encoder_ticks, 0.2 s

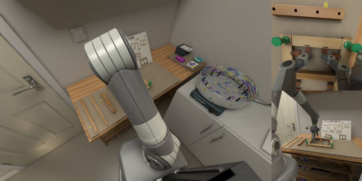R joints -38 28 -40 109 10 63 -51, 553 61 47, -4 7 -100, 96 29 -2, 27, tips 0 -27 176, 30 125 157, 0 24 178, -30 125 157. Torso joints 707. Camera 11 130 691, 59 -22 -78, -35 -94 0
1621,2364,1591,3290,2157,2770,1473,27,0,-27,176,30,125,157,0,24,178,-30,125,157,707

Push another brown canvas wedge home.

1625,2361,1590,3286,2151,2779,1469,27,0,-27,176,30,125,157,0,23,178,-30,125,157,707
